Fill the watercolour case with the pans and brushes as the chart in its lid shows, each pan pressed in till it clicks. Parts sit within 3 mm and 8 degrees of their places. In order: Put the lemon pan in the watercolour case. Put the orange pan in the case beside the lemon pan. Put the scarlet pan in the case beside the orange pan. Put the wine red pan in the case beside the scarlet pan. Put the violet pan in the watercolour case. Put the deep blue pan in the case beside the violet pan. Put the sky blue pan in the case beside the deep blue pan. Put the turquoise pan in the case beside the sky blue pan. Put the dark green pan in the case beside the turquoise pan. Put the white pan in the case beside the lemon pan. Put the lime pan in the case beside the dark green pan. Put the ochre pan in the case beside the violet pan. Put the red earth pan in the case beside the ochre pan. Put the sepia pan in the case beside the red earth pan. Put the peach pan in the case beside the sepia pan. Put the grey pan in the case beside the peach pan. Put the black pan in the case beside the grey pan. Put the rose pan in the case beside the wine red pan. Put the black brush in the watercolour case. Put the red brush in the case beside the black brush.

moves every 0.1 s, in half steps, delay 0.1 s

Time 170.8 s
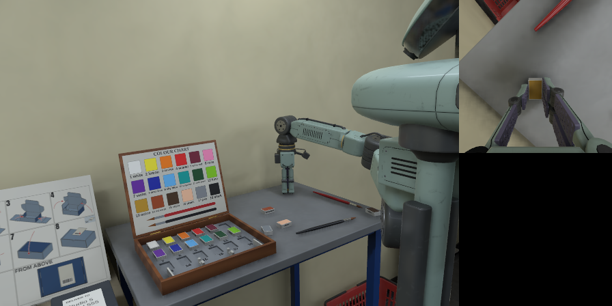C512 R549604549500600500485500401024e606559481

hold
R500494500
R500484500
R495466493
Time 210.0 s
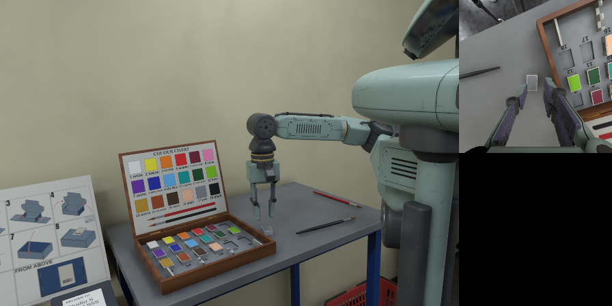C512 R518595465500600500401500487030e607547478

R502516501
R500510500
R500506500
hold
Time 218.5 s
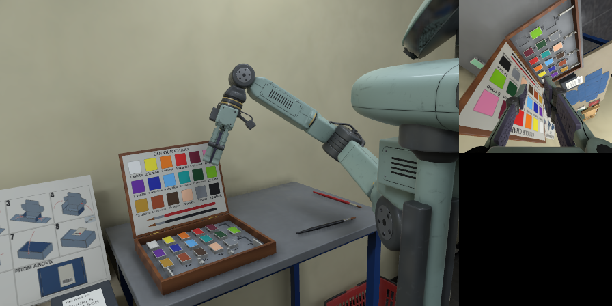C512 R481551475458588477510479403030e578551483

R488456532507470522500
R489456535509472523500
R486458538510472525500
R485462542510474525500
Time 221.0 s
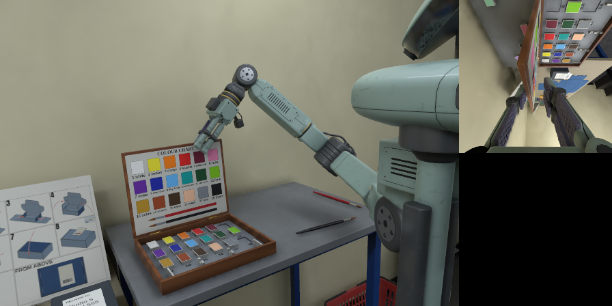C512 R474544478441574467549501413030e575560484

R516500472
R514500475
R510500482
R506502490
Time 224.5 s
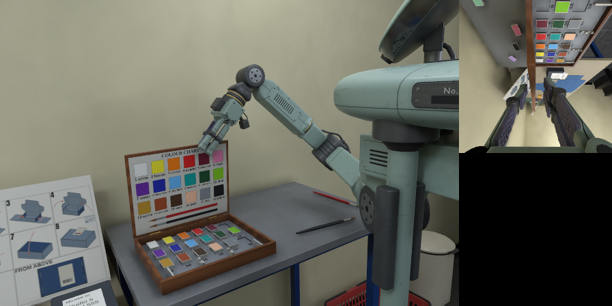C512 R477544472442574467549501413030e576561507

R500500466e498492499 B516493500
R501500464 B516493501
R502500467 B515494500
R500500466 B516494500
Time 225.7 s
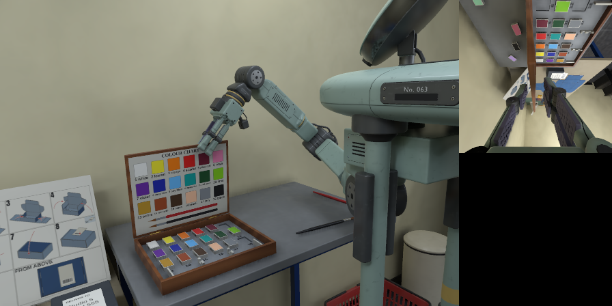C512 R476544472442574467549501413030e573556526

R501500483 B509496500
R500498482 B508497500
R500500484 B507497500
R500500487 B506498500
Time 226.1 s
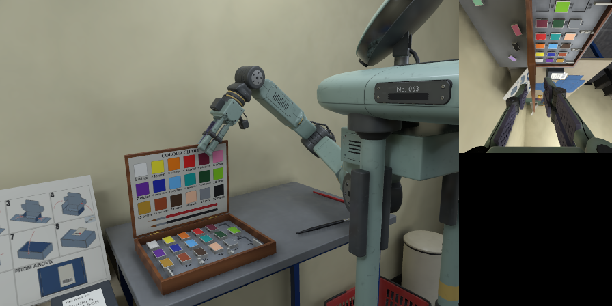C512 R476544472442574467550500413030e572555529

R501500490 B505498500
R501500493 B504498500
R500500494
B501500500
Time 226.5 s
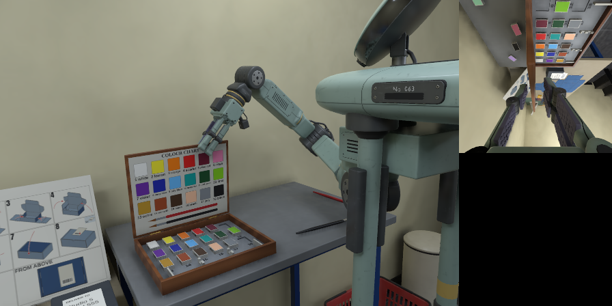C512 R477544473442574467550500413030e572555531

hold
hold
hold
hold
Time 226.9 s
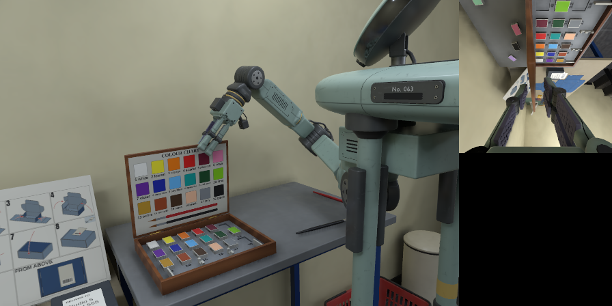C512 R476544472442574467550500413030e572555531

R503496503
R523472517
R538446532498500499500
R516446527498504493500
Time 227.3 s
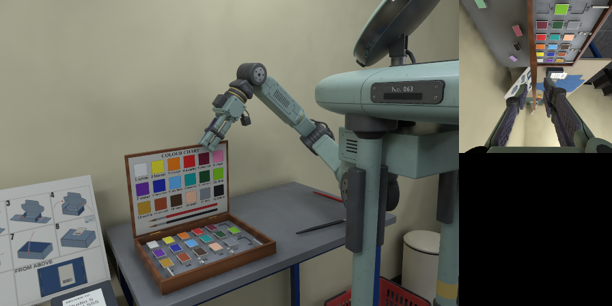C512 R481538476442574467549500413030e574553531

R476462513499506489500
R433480508503504484500e443442475
R406492512507502485500e421444466
R395504515510498485500e410452460
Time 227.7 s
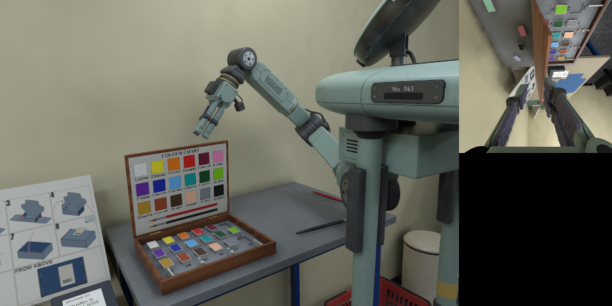C512 R469533479449580470547496412030e563542526

R396516514513494485500e409464456
R405538513516492485500e413476457
R416560512519492484500
R436584511520492483500
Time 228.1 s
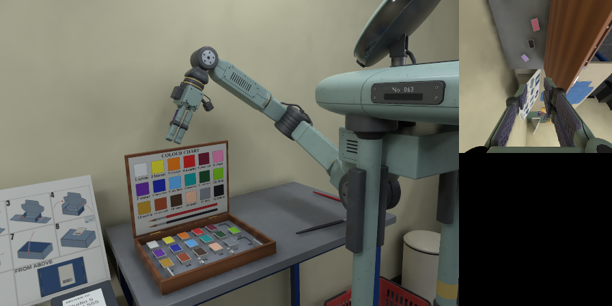C512 R447542482463590477552500415030e544537517

R457598508520490480500
R472608505518488479500e461522487
R485608503517490480500e470522492
R494608498518490479500e475526495
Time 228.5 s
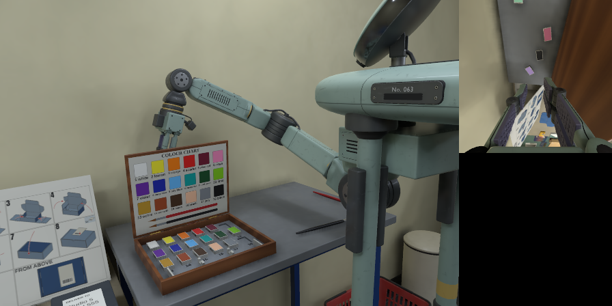C512 R442562483477596486558502419030e535542514

R501610493517488477500e470528492
R506606484517488477500e471528491
R507602482517490477500e468530488
R503588484513492482500e471528488
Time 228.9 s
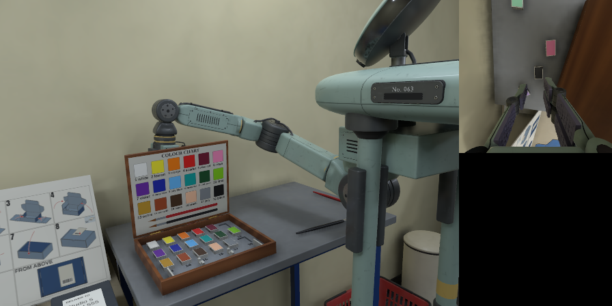C512 R443585480494600497565501424030e529548512

R501572490508494488500e480526493
R500546497502496494500e493518499
R500524500
R500512500
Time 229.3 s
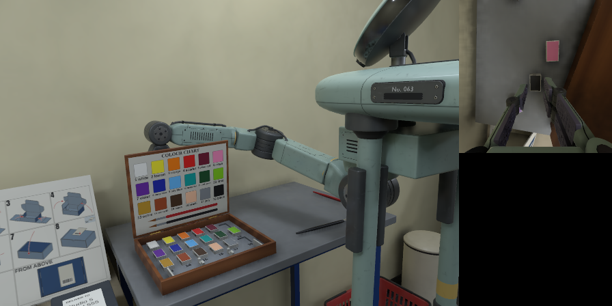C512 R443597479500600500568500426030e526552511

R500508500
hold
hold
hold
R500512500500500500506
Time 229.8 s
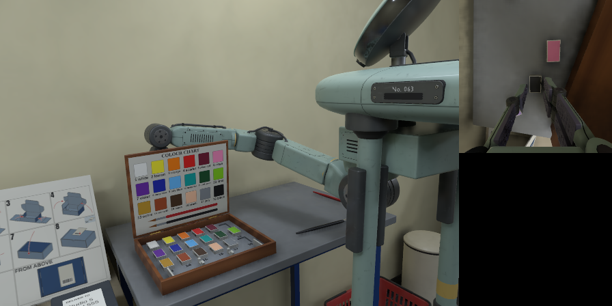C512 R443597479500600500568500426030e526553511

R500526500
R500532500
R500528500
R500516500
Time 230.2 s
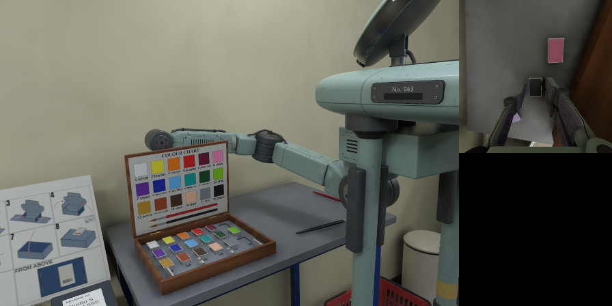C512 R443603479500600500568500426036e526556512

hold
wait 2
R500500500500500500478
hold
hold
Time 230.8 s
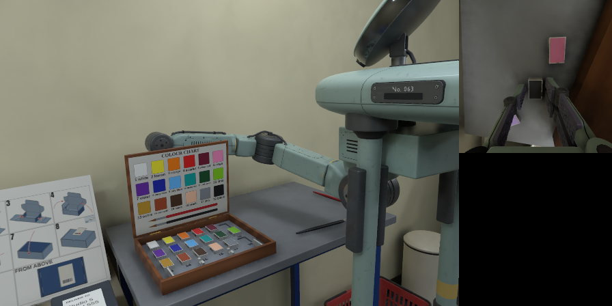C512 R443604479500600500568500426032e526556512

hold
hold
hold
hold
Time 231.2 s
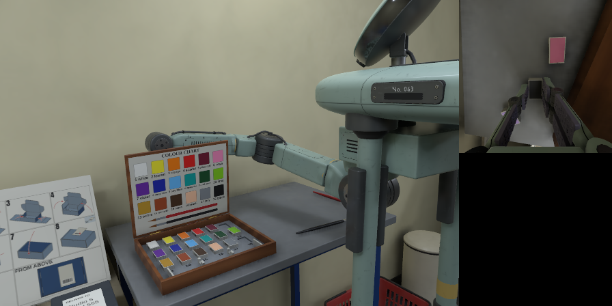C512 R443604479500600500568500426024e526556512

hold
R500494500
R500484500
R512466505500506500500
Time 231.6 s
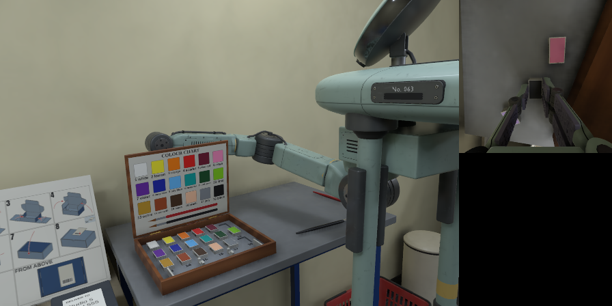C512 R443603479500600500568500426024e526556512

R529444512500514500500e528466511
R552438526500524500500e549462523
R571450540500532500500e567470536
R582472549500538500500e581482543
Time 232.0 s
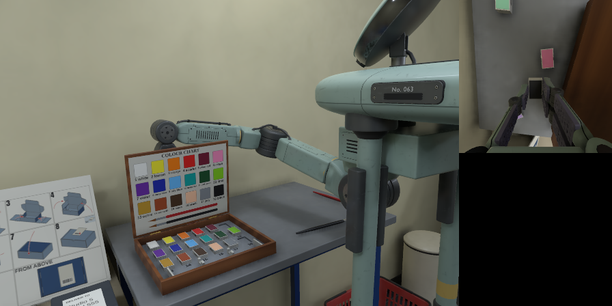C512 R451592483499600500558501418024e535549517

R586488553498540499500e587490543
R588498551498540499500e590496540
R586500550498540499500e592496534
R583500545498540499500e589496526
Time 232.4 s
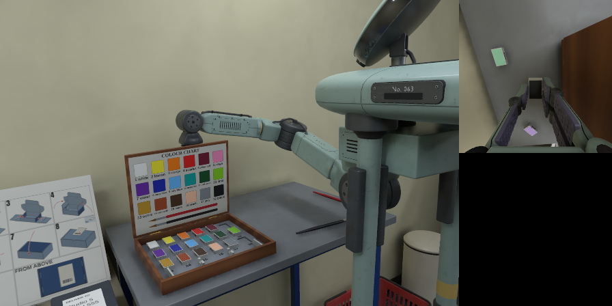C512 R469589494499600500532500405024e555548525

R586502542500540497500e590496521
R582502533500538497500e585494515
R577500524498538499500
R574500508498540499500
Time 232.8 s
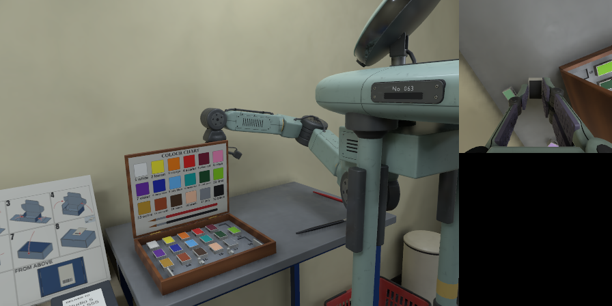C512 R489590502499600500500500400024e574547529

R570500492498540499500
R564500471498540499500
R559500450498538499500e547476491
R552500434498540499500e536468486
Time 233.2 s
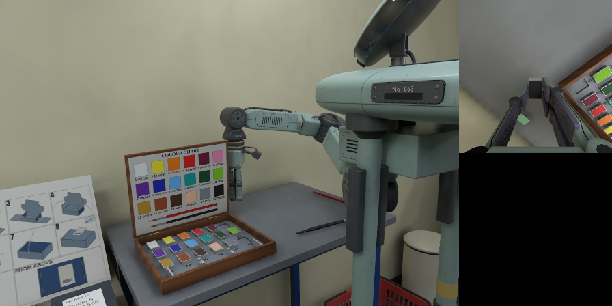C512 R502590497499600500471499404024e586544528

R542500420498540499500e519464484
R529500414498540499500e492482494
R514500412498538499500e467490498
R499500412498538499500e442496500
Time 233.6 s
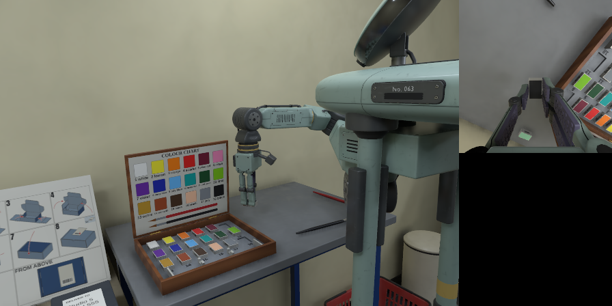C512 R509590479499600500445500417024e586539526

R484498408498538499500e420494498
R474502407498540499500e402506498
R470506409500540500500e389518495
R471514417499538502500e402508485
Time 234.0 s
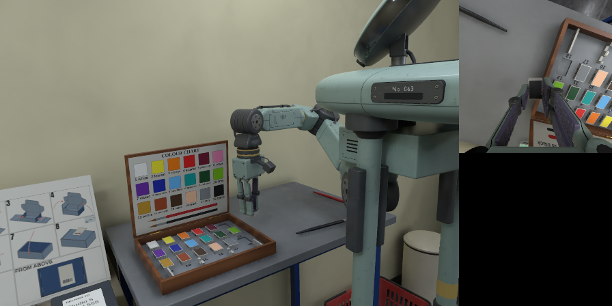C512 R506590462500600500426500433024e566539525

R476524430499534502500e419508484
R485528453500524500500e441516489
R493528478498512499500e469520497
R498518496e495514503
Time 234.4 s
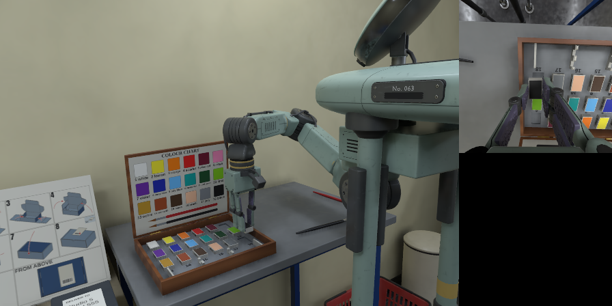C512 R501596449501600501413501450024e553541523

R500512500
R500506500
hold
hold
